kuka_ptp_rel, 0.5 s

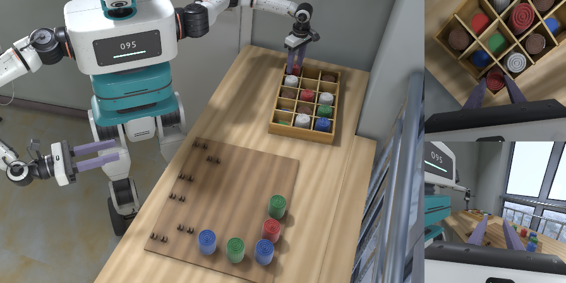R joints 66 69 -90 103 -1 58 -114, 398 -114 1040, -3 100 0, 100 3 0, 44. L joints 102 143 -103 88 -99 84 -30, -17 696 855, 0 0 -100, 40 -92 0, 52. Torso joints 377. Base. Camera 1249 -84 1935, -65 21 -73, 31 95 0

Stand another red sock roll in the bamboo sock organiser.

R: PTP_REL {A1 0.05, A2 -0.03, A3 0.01, A4 0.07, A5 -0.04, A6 -0.11, A7 0.08}
L: PTP_REL {A1 0.33, A2 -0.10, A3 -1.00, A4 -0.37, A5 -0.21, A6 -0.76, A7 -0.07}
L: GRIP(66.5)
